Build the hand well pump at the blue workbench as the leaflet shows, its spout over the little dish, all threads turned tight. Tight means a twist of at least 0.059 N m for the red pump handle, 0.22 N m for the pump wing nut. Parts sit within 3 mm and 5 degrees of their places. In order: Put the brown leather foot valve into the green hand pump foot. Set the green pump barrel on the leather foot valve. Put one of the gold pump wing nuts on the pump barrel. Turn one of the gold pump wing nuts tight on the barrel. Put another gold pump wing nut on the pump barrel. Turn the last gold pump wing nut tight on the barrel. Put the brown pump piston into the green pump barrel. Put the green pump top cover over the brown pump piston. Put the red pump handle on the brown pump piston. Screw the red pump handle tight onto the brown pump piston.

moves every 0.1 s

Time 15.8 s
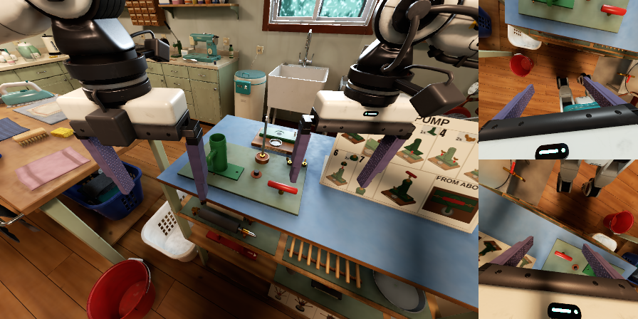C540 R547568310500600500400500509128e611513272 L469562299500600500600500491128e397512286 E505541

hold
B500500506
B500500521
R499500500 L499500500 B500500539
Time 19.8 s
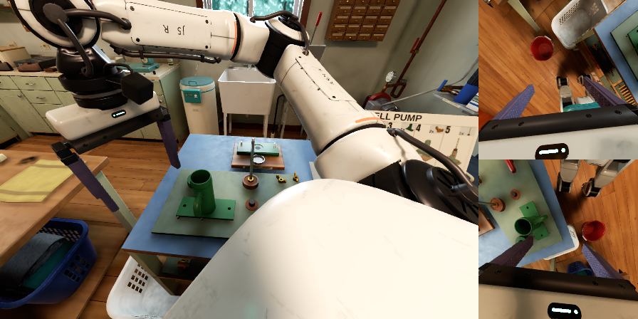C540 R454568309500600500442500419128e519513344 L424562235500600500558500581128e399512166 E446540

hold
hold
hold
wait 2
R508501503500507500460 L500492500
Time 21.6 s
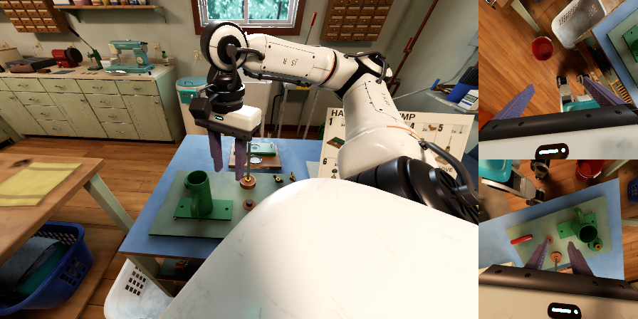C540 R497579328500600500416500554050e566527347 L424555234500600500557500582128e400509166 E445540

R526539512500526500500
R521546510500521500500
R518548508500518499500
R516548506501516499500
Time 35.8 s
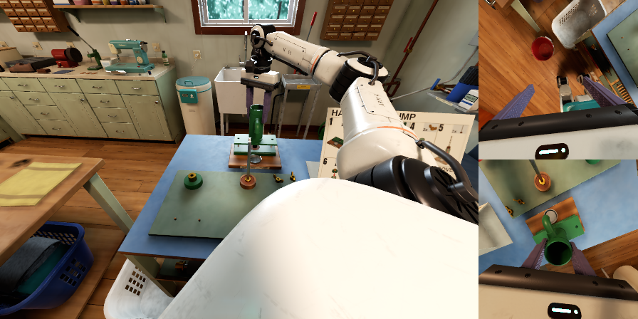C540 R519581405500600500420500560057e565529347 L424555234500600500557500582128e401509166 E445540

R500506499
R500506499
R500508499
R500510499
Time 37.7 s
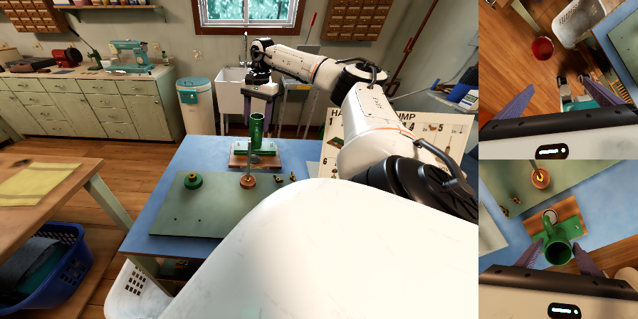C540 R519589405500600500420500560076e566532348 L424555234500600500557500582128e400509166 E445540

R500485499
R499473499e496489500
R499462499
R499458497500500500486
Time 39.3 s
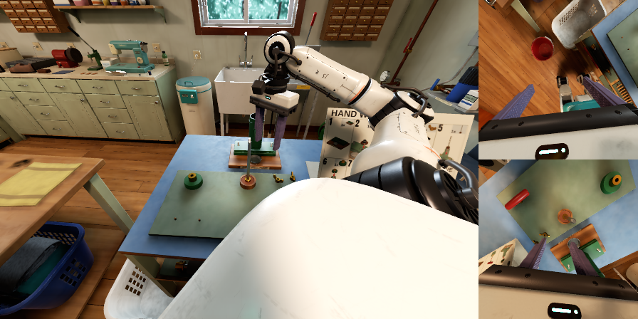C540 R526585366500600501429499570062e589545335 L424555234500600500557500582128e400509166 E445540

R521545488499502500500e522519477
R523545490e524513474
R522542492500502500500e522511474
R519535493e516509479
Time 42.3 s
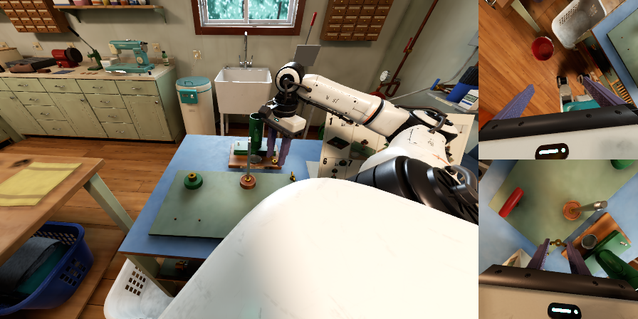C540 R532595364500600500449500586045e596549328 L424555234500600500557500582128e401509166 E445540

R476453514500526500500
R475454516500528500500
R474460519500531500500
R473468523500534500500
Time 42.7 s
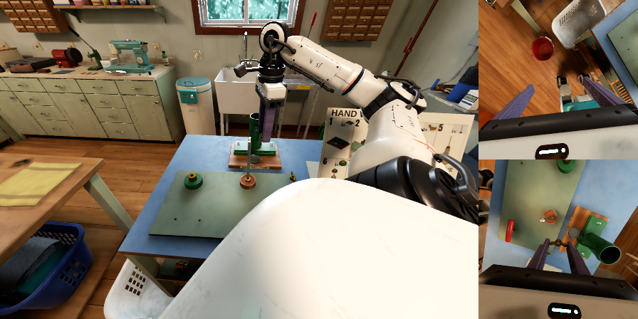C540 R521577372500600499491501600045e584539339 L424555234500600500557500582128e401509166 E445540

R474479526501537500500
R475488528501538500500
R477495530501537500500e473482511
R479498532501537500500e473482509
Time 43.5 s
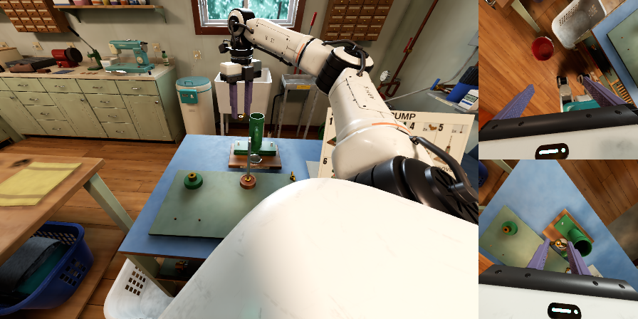C540 R503574399500600499586501551045e557525349 L424554234500600500557500582128e401509166 E445540

R493528527502525500500
R496540518501516500500
R499548510501508500500
R500548504
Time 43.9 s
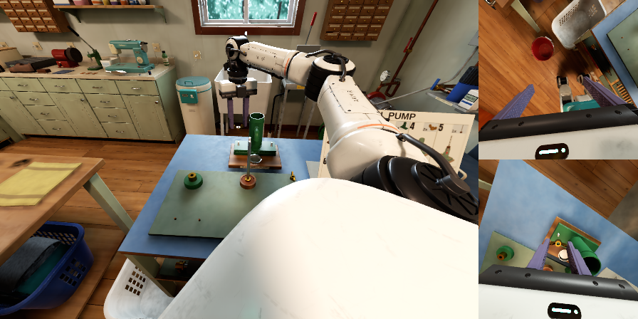C540 R501591406501600500595499531045e551528351 L424554234500600500557500582128e401509166 E445540

R501539501501501501500
R501526500
R500513500
hold
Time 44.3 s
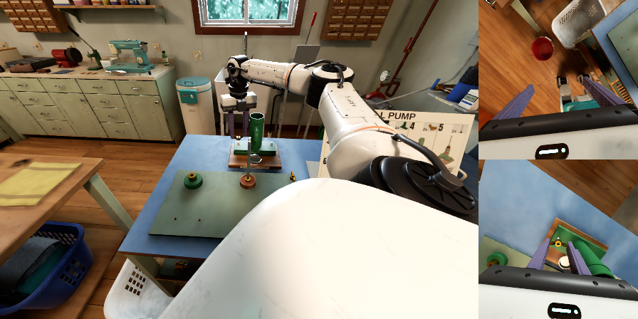C540 R501601406500600500595500530045e553533351 L424554234500600500557500582128e401509166 E445540

hold
hold
R501505500
R501510500499500499500
R501511500
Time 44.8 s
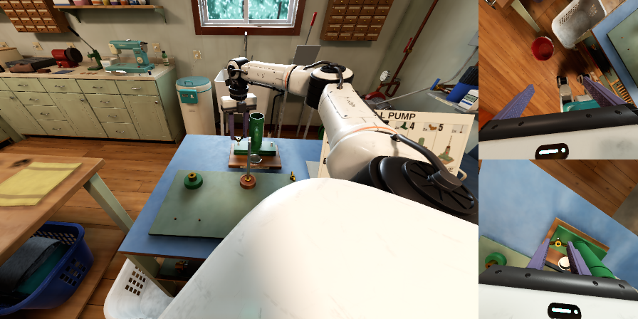C540 R501603406500600500595500530045e552533351 L424554234500600500557500582128e401509166 E445540

R500509501
R500509500
R500509500500503500500
R500505500500516500500e499497500
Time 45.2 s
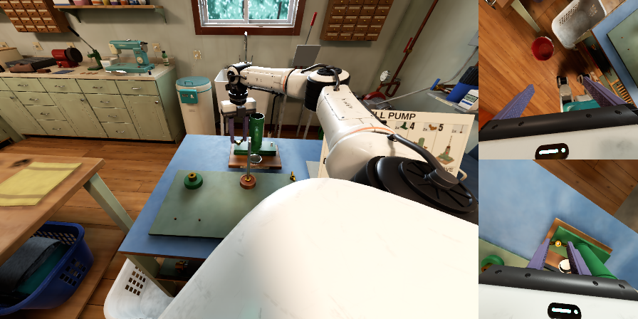C540 R501607406500600499596500529045e552534351 L424554234500600500557500582128e401509166 E445540

R501501500500531500500
R501501501500539500500
R501501501500537500500
R501501501500523500500
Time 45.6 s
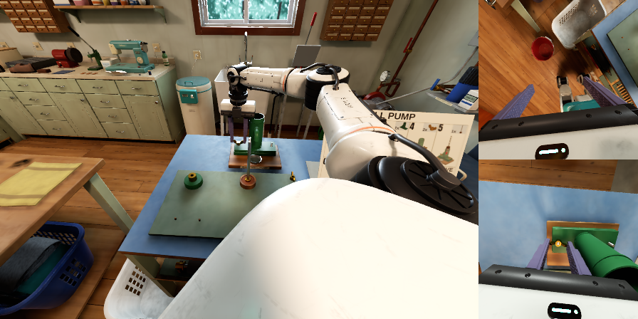C540 R501607406500600499598500479045e551534352 L424555234500600500557500582128e401509166 E445540

hold
hold
hold
R501501501501500500510
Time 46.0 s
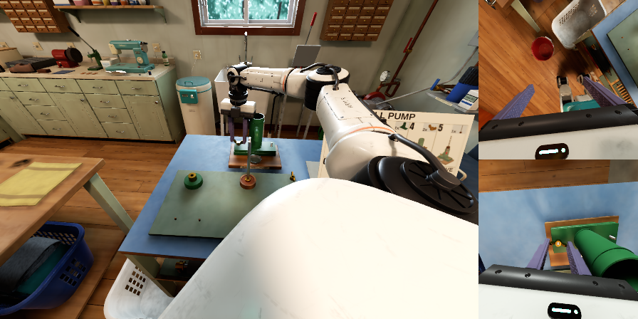C540 R501607406500600499596500472045e551534352 L424555234500600500557500582128e401509166 E445540

R501501501501500500506
hold
hold
R501497500
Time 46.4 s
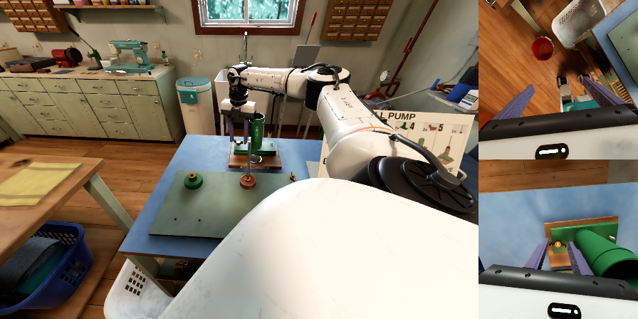C540 R501607406500600500596500471051e552534351 L424555234500600500557500582128e401509166 E445540

R500489500
R495487496
R485493489
R479498487
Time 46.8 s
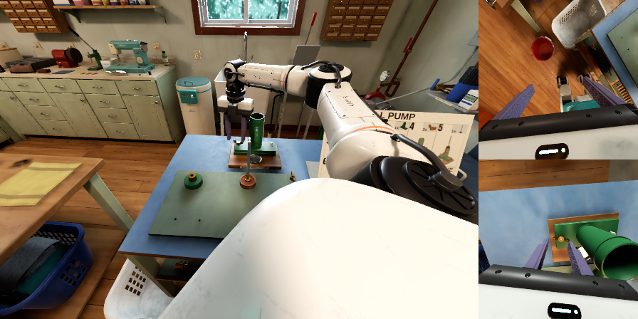C540 R497604404500600500596500472051e552533351 L424555234500600500557500582128e400509166 E445540

R478501492
R485504497
R493509499
R495510503
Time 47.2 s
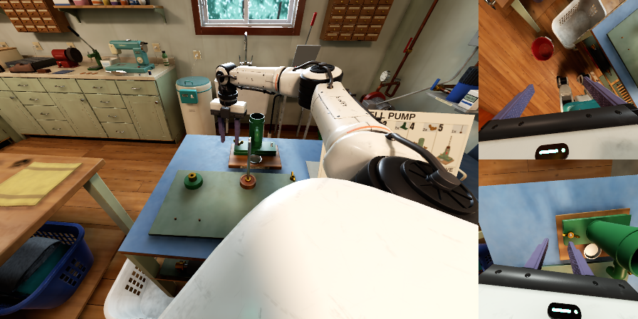C540 R492606402500600500596500472051e547533352 L424555234500600500557500582128e401509166 E445540

R491506509
R490502516
R495500521
R502500522
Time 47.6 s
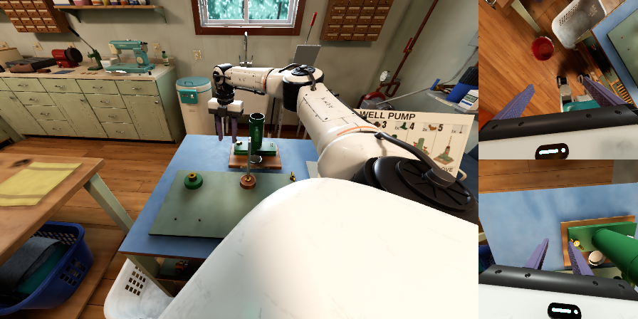C540 R489607409500600499596500472051e538534352 L424555234500600500557500582128e401509166 E445540

R509500523
R516501517
R519500508
R519500499
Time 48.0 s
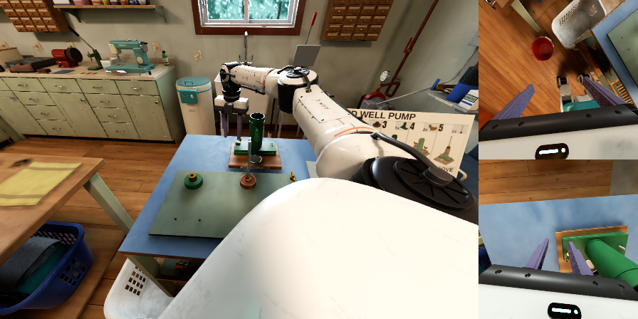C540 R495607415499600500596500472050e536535352 L424555234500600500557500582128e401509166 E445540

R517500492
R512500484
R505500477
R497500476
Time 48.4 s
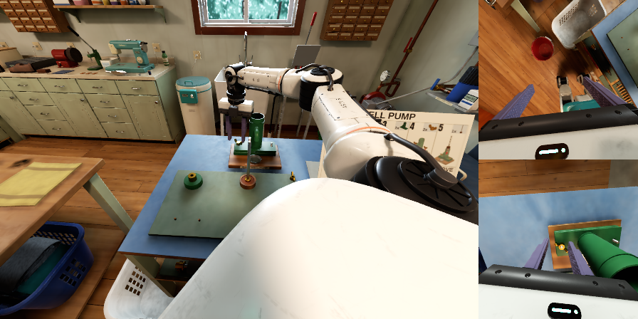C540 R499607407500600501596500472051e548534352 L424555234500600500557500582128e400509166 E445540

R489500478
R483500485e497494499
R481500494e487496501
R481500503e479500502
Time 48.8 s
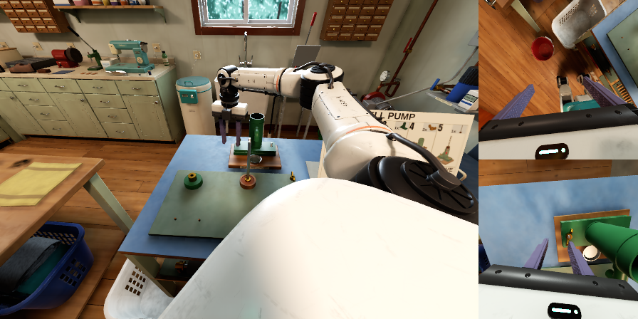C540 R492608403500600500596500472051e548533352 L424555234500600500557500582128e400509166 E445540

R484500511e476500501
R489500518
R497500524
R506500523
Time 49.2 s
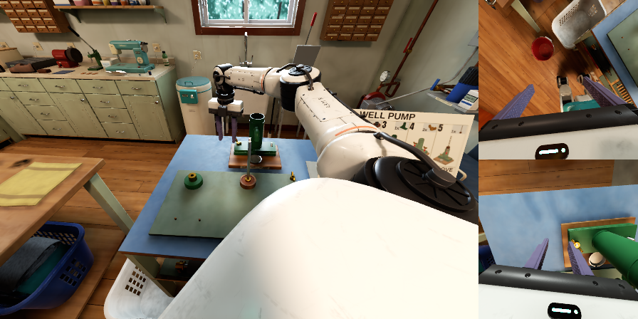C540 R489607410500600499596500471051e537534352 L424555234500600500557500582128e401509166 E445540

R513500521
R518501513
R519500504
R518500496
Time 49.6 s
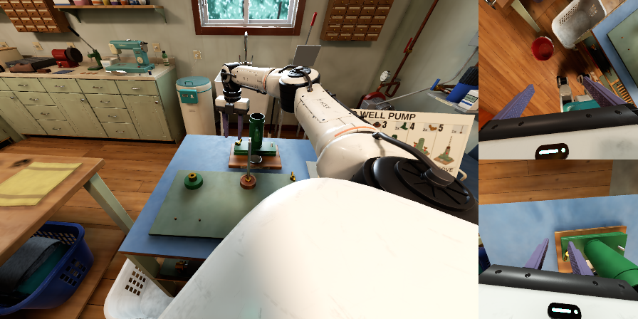C540 R496607414500600500596500472050e537535352 L424555234500600500557500582128e401509166 E445540

R516500488
R510501480
R501500476
R493500476
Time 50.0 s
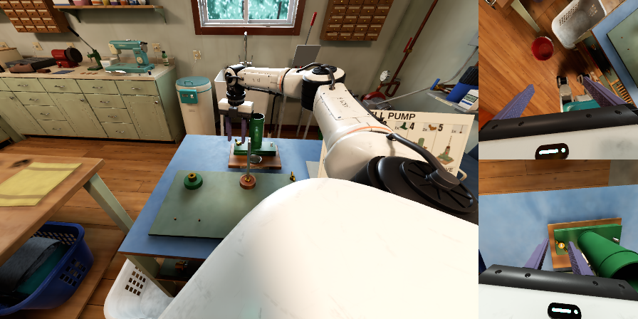C540 R498608406500600501596500472051e549534352 L424555234500600500557500582128e400509166 E445540

R485500480
R482500489
R481500498
R483500507
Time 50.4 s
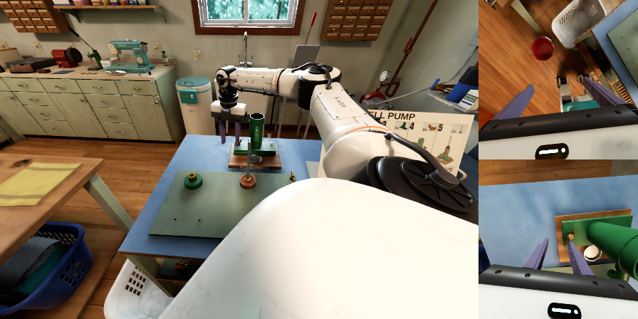C540 R491608403501600500596499472051e547533352 L424555234500600500557500582128e400509166 E445540

R486500516
R493500522
R501500524
R508500523
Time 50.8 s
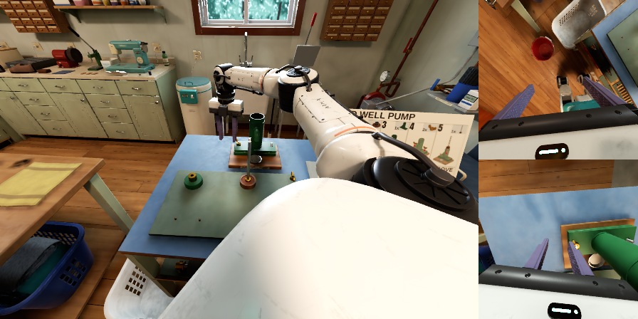C540 R490608411500600499596500471051e536535352 L424555234500600500557500582128e401509166 E445540

R516501518
R519500510
R520500500
R517500491
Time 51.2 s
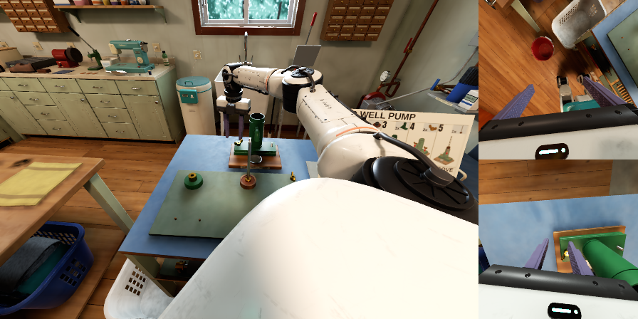C540 R497608414500600500596500472050e538535352 L424555234500600500557500582128e401509166 E445540

R513500483
R504500478
R496500476
R489500478
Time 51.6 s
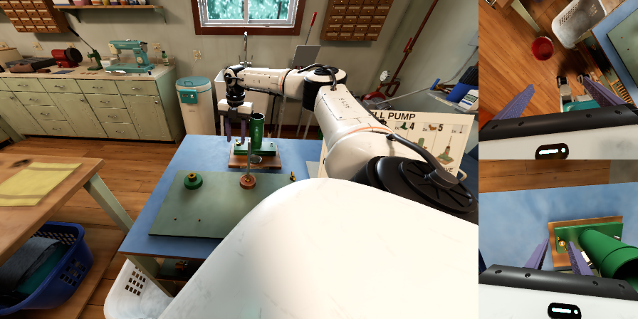C540 R498608405500600501596500472051e550534352 L424555234500600500557500582128e400509166 E445540

R483500484
R481500494
R481500503
R484500512
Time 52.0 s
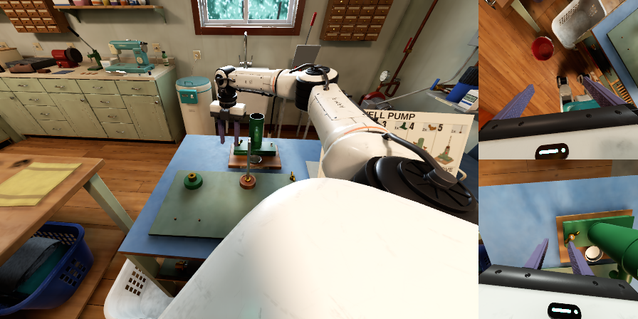C540 R490608404501600500596499471051e546534352 L424555234500600500557500582128e400509166 E445540

R489500519
R497500523
R505500524
R512500521
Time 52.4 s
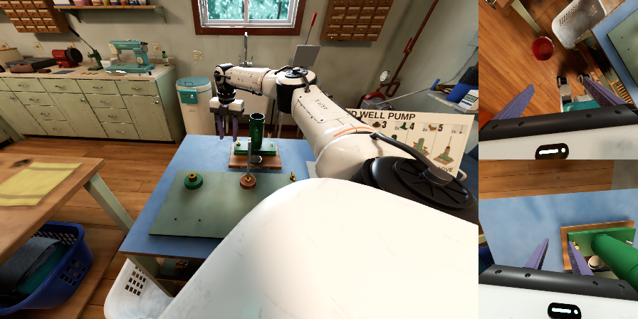C540 R490608413500600499596500471050e535535352 L424555234500600500557500582128e401509166 E445540

R518501514
R520500504
R519500495
R515500487e532493499
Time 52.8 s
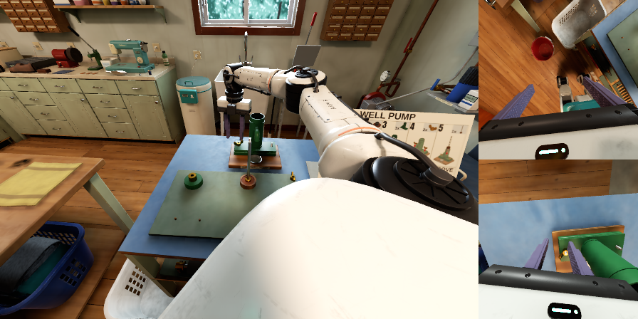C540 R498608413500600500596500472050e540535352 L424555234500600500557500582128e401509166 E445540

R509500480
R501500476
R493500477
R486500482
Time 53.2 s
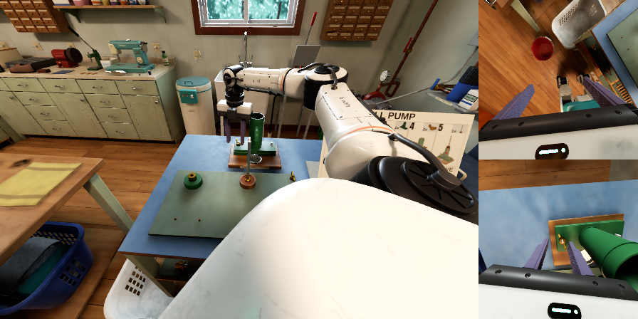C540 R497608404500600501596500472051e550533352 L424555234500600500557500582128e400509166 E445540

R481500489
R483499495
R491497499
R497494500500497501500
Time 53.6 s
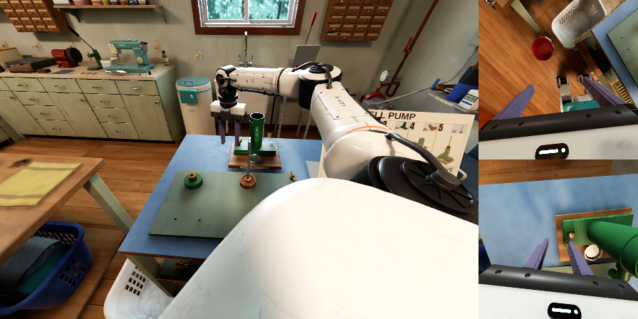C540 R492607402500600500596500472051e547533352 L424555234500600500557500582128e401509166 E445540

R499491500500492501500
R505492502500487500500
R514495507500483500500
R521499510500481500500
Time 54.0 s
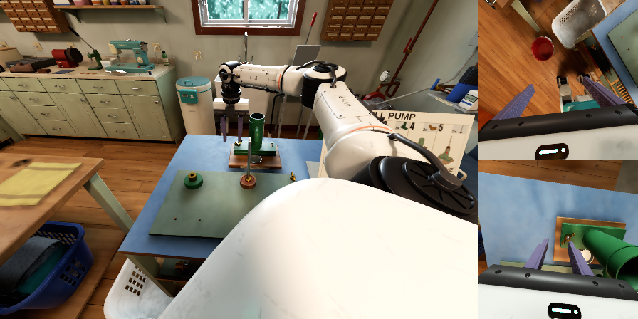C540 R496604404500600500600500493051e549533352 L424555234500600500557500582128e401509166 E445540

R523501510500481500500
R517501507500486500500
R508500503500493500500
R501500501
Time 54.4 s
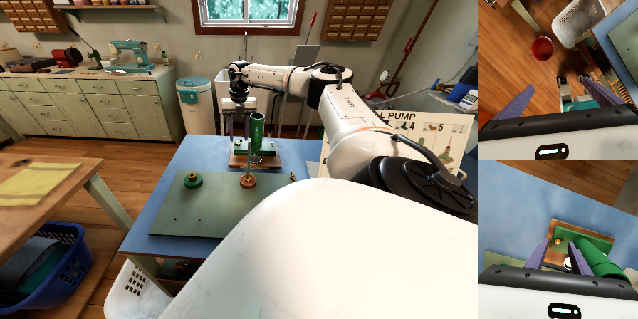C540 R501605406499600500599500511051e553533351 L424555234500600500557500582128e401509166 E445540

hold
hold
R500500500500478499472
R500500500500455499500
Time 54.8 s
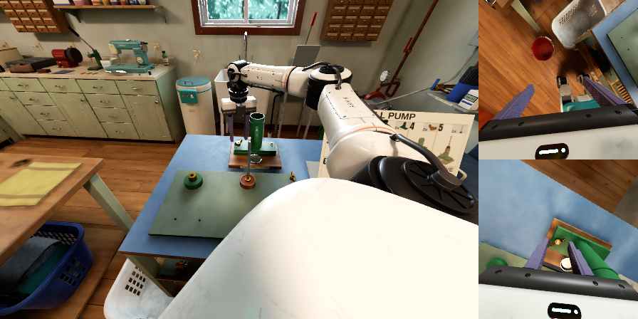C540 R501605406500600500594500533051e552533351 L424555234500600500557500582128e401509166 E445540

R500500500500447500500
R500500500500447500500e502499499
R500500500500447500500
R500500500500446500500
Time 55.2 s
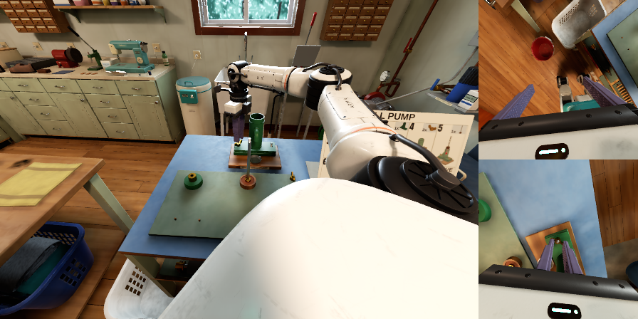C540 R501605406500600500542500591023e552534351 L424555234500600500557500582128e400509166 E445540

R500501500500446500500
R500500500500449500500
R500502500500461500500
R499504500500474500500e497498501
